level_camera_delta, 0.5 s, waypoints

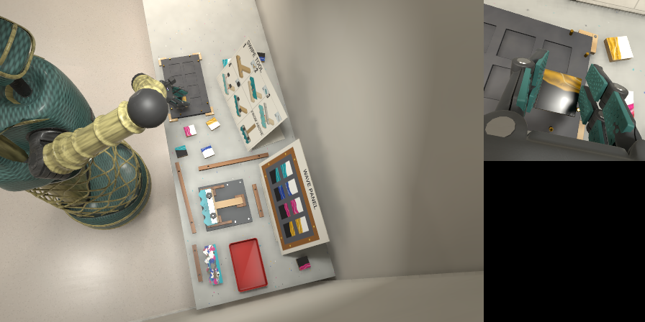R -167 1512 820, 64 75 13, 20 0 -98, 49. Base. Camera 1601, 7 94 33, 100 -7 0

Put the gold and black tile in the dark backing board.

R494521512501497500491 B500500500
